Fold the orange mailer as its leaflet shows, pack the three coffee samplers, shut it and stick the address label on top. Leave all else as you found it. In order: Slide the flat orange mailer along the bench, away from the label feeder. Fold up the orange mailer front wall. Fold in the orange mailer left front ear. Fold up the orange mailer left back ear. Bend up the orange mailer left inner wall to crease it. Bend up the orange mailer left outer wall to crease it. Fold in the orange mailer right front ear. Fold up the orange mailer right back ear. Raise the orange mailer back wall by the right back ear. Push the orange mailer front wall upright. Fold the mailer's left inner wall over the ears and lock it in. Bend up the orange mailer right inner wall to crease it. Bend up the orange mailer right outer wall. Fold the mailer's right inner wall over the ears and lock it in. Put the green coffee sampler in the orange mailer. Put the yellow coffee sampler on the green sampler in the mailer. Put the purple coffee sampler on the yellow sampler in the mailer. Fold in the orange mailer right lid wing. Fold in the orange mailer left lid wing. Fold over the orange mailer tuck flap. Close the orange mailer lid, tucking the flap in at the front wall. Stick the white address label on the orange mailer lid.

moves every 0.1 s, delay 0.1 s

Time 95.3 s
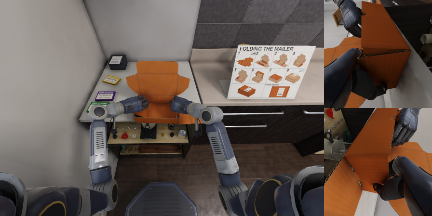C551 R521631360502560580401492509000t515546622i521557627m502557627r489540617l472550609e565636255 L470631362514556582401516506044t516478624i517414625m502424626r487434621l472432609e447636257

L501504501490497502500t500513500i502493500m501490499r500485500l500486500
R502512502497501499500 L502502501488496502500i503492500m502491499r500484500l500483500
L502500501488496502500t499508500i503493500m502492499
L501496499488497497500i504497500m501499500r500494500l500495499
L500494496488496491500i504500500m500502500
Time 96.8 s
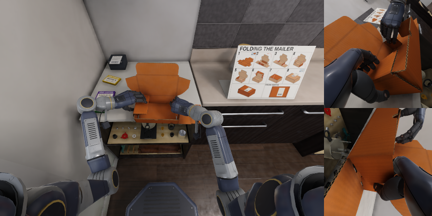C551 R522631359503558581401490511000t514546621i522557626m502557627r489541617l472550609e563637251 L469625353539583540419551471064t515492624i521409625m504416625r487414621l472412609e447634267

L496500477495485495500
L496500476496485495500
L497500476496485495500m499500500
L499500477496485495500
L502501481496488496500
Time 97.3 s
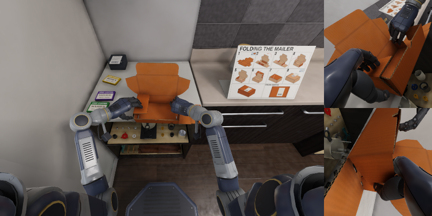C551 R522631359503558581401490511000t514546621i522557626m502558627r489541617l472550609e563637251 L467624341537583542437556446062t515492624i521415625m505415625r487414621l472412609e449637247

L504501487497492498500
L504501494498496499500
hold
Rt506528483r498507504
hold
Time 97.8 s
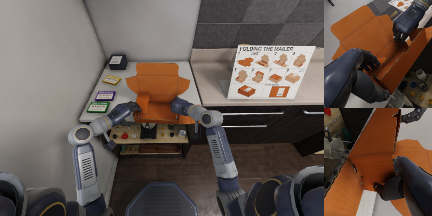C551 R522631359503558581401490511000t514546621i522557626m502558627r489541617l472550609e563637252 L468624335535583543448556435062t515492624i521415625m504414625r487414621l472412609e450637236

L501501501
L509500503m501502500
L518499506
L516499509
L510500512
L504499513
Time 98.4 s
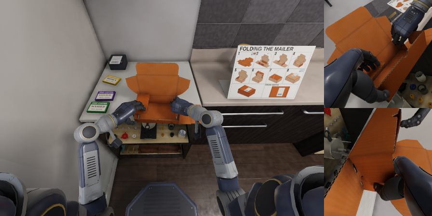C551 R522631359503558581401490511000t514546621i522557626m502558627r489541617l472550609e563637252 L473624337535583543447555435061t515492624i521415625m504416625r487414621l472412609e449637237

R502512502 L502498511m500500501
R502513502500500498500 L501498506
R502515501505500497500 Lm500499500
R501516501507499495500 Lt500497500
R501517501507498494500
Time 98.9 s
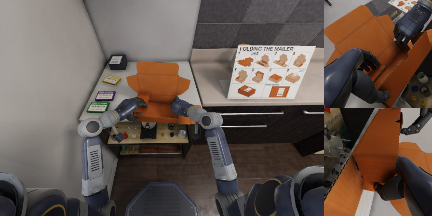C551 R522632359503553585401490510000t514546621i522557626m502558627r489541618l472550609e561637248 L474623341535583543447555435063t515493624i521415625m505416626r487414621l472412609e449638242

R501517501504499496500
R502517501500499497500
Lt500497501
hold
Lt500497500
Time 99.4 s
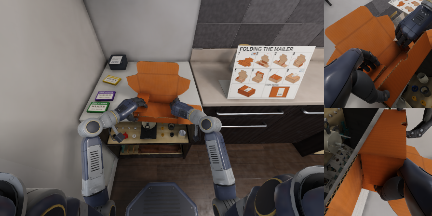C551 R522632359504546589401493508000t514546621i522557626m502558627r489542618l472550609e558637245 L474623341535583543448555435062t515492625i521415625m505415625r487414621l472412609e449638242

hold
R500516502499500498500 L502500502499498501500
R500516502495502499500 L504499502496494503500
R501515502492503501500 L506497502493490505500m499500500
R501515503490503502500 L506497504491488507500t499498500
R501515503487504502500 L505497505491489506500
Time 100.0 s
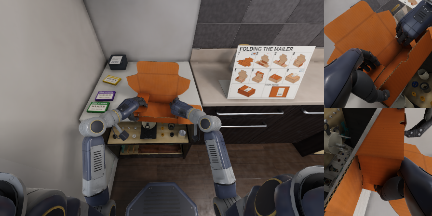C551 R522632359505550586401491511000t513546621i521557626m502558627r489541618l472550609e559637247 L475623341528587541451549428061t515491624i521415625m504415625r487414621l472412609e449638243

R502514503484504503500 L503497506495494503500
R502514503484504504500 L502498508
L502500508
R502515502493501499500 L502500507
L501500504
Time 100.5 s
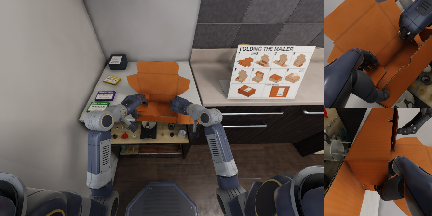C551 R522632359505564577403486518000t513546621i521557626m502559627r489540617l472550609e564636253 L476622344519591536457541420062t514492624i521415625m504415625r487414621l472412609e449637250

R502516502498499498500
R502517502505498495500
R501517501510497493500 Lt501498500
R501517500512497491500
R501517501510497492500
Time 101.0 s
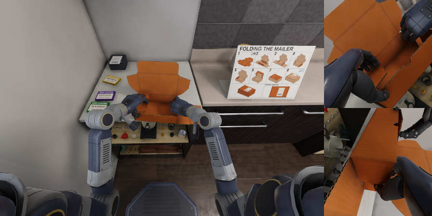C551 R522632359506555584402489514000t513547621i522557626m502559628r489541617l472550609e560637248 L476621345519591536456541420062t514492624i521415625m504415625r487414621l472412609e449637251

R501516501504498495500
hold
hold
hold
Lm501500500
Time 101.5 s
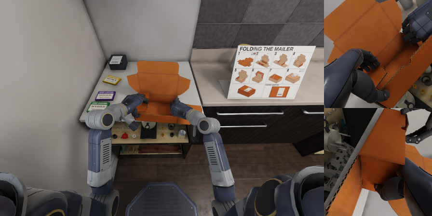C551 R522632359507546589401492511000t513547621i522558626m502558628r489541618l472550609e557638244 L476621345519591536456541420062t515492624i521415625m504415625r487414621l472412609e450637251

hold
L502501502
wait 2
R501517502505500497500 Lt500498500i500504500m500502500r500503500l500503500
R501519502509501496500 L500501501t500499500i500506500m500505500r500505500l500506500
R501520503507501496500 L495503499501503499500r500505500
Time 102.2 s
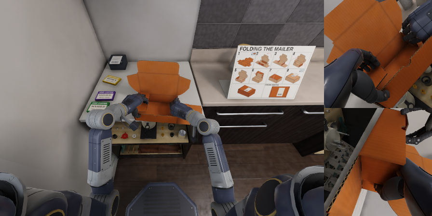C551 R522632359507543590401492512000t513547621i522558626m502558628r489541618l472550609e556638243 L476621345519591536456541420061t515492624i521417625m504415625r487416621l473414609e450637251

R501521504505500496500 L489505497503506498500i500500501m499500500r500505500l500505500
L483506497505509496500t501483499i500507500m500504500r500502500l500501500
L479505498507512495500t502468495i499515498m500508499
L480504501508514494500t503459489i499522496m500513498
L484503506507515495500t501475493i499514497m500509498r500505500l500505500
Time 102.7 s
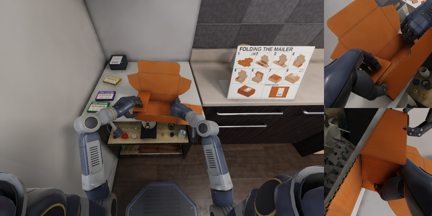C551 R523631359510539591401495513000t513547621i522558626m502558628r489541617l472550609e555638242 L468623343532586541448552432033t518472623i521428625m504422625r487421621l473419609e449638247

L493503513504516497500t499490497i500511498m500509499r500511500l500511500
L500503518502516498500t497507503i500503500m500503500r500511500l500511500
L504503520501516499500t496514505i500499501m500501501
L505504521500516500500t496515504i500496501m500498501
R498523504500497504500 L506504521500517500500i500495501m500497501
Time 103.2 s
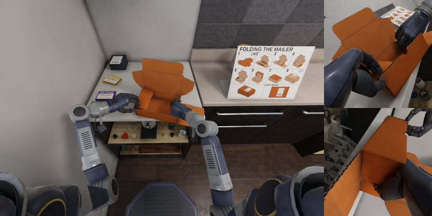C551 R523631360513537592401498514000t515547621i522559627m502556627r489539617l472550609e555638242 L467622349549580535434560455019t519467622i521435624m504430624r487432621l473430609e448636261

L506504520501517500500t496502501i500501501m500502501r500504501l500504500
R498524503 L506504520501516500500t494501501i500502501r500504501
L506503519501516500500t495499500i500501500r501500500
L505501516501513500500t498499500r500501499
L505501512500509500500t497499500i500499500m500499500l500501500
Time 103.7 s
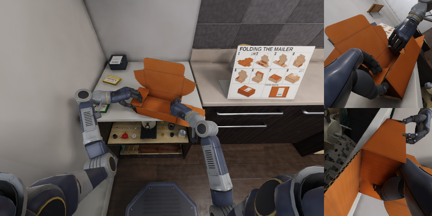C551 R523630360513537592401498515000t515545621i522558626m502553626r490538616l472550609e555638241 L468623357558579521424562478029t520476624i521434625m504431625r488435622l473434609e443629279

L504502508t495498500r499500500
L503502506500502501500t494498500r500499500
hold
hold
R497523502496496503500 L502502502t495498500
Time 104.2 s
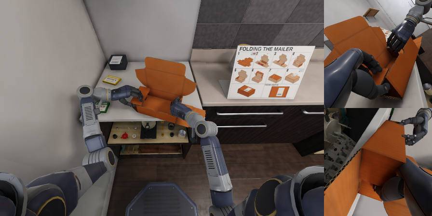C551 R523630360513536592401497515000t516544621i522558626m503553626r490538616l472550609e554638241 L468623358559579517423562482032t522479625i520433625m504430625r487435621l473435609e442626283

R497522502493496503500 L501503500t498499500
R497520504 L499503499t500501500i500499500m500499500l500499500
R497519506 L499503499t500502500i500498500m500498500r500498500l500497500
R497518508500495504500 L499503500t500504500i500497500m500496500r500496500l500496500
R498518511 L499503500t499505500i500496500m500495500r500495500l500495500
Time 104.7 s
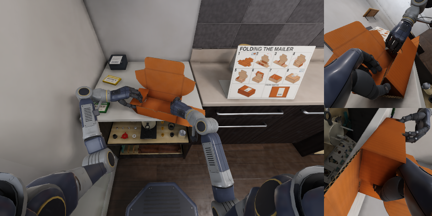C551 R523631361513543589401497516000t515545621i522558626m502554626r489539616l472550609e557638244 L468623357559579517423562482035t523480625i520431625m504429625r487434621l473433609e442626282

R499518514 L499503502t495512499i500485500m500488500r500484500l500482500
R500517515 L499504503t492522499i500474499m500481500r500477500l498476499
R501517515 L499504503t491525498i501471498m500482500r500479500l500478497
R501517515 L499503504t492520497i501487499m500488500r500487500l500489497
R501517513 L499503505i501500500m500496500
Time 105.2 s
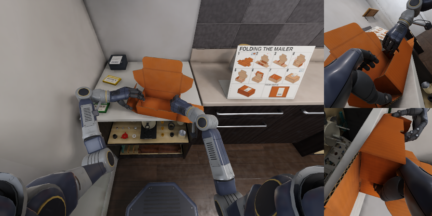C551 R523632366509543590401493513000t515546621i522558626m502555627r489540617l472550609e560637249 L466625358559579517423561482085t515504624i521401624m504408625r487408622l472406607e441626282

R501518510 L500504505t497505499i500505501
R501518508 L500504504t499501500
L499503504t500498501
L499503505t501496500i500501500
L500504505t501495501
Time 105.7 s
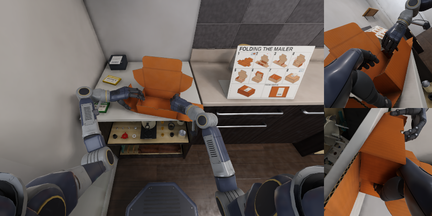C551 R523632367508543590401493512000t515546621i522558626m502555627r489540617l472550609e562637252 L466626359559579517423561483088t513509623i521405625m504405625r487405622l472404607e440625284

L499504504t501495500
L499503504t501496501
hold
Lt501498500
Lt501499500
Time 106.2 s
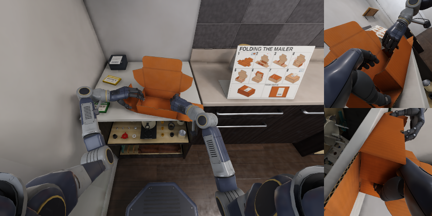C551 R523632367508543590401493512000t515546621i522558626m502555627r489540617l472550609e562637252 L465626360559579517423561483081t514502624i521406625m504405625r487405622l472404607e440625284

hold
hold
hold
L500502502
L500503503
hold
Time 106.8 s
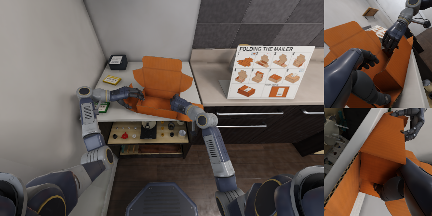C551 R523632367508543590401493512000t515546621i522558626m502555627r489540617l472550609e562637252 L465627360559579517423561483080t515501624i521406625m504405625r487405622l472404607e440625284

hold
L501501502t500502501
hold
L500498499t500496500i500503500m500501500r500504500l500503501
L499493495t500483500i500509501m500504500
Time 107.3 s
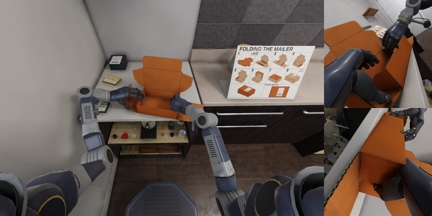C551 R523632367508543590401493512000t515546621i522558626m502555627r489540617l472550609e562637252 L465626360559579517423561483081t515501625i521406625m504406625r487405622l472404607e440625285

L496489492500496500500t501468498i499516501m500508500
L491487493500488500500t502461493i499521499m500512499
L485488495499483500500t500512499i500495499m500501500l500501501
L482490498499481500500m500496500
L480492501499481500500l500501500
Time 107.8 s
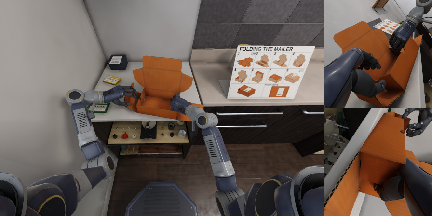C551 R523632367508543590401493513000t515546621i522558626m502555627r489540617l472550609e562637252 L459620357554579528428561468047t516478624i521419626m504414625r487409622l472407608e441629279

L478494504499482500500
L477497507499482500500l500498499
L477499510499481500500
L477501512499481500500
L478503514499482500500
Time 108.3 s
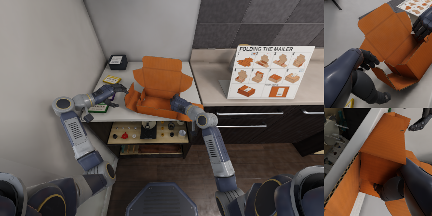C551 R523632367508543590401493512000t515546621i522558626m502555627r489540617l472550609e562637252 L446617360541580544444561443072t515497624i521410625m504410625r487409622l473411609e442632271

L480506516499482500500
L483508519499481500500
L486510520499481501500
L490513521499482501500
L497514521499484500500
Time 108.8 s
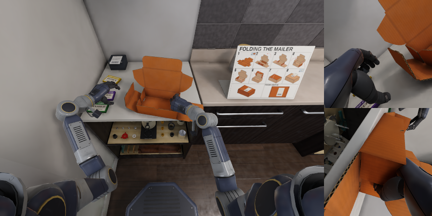C551 R523632367508543590401493512000t515546621i522558626m502555627r489540617l472550609e562637252 L435620369524581554468559426072t515497624i521410625m504410625r487409622l474411609e445634267

L502516520499486500500
L507516519500491501500
L510516518500496501500
L510514515
L508511511
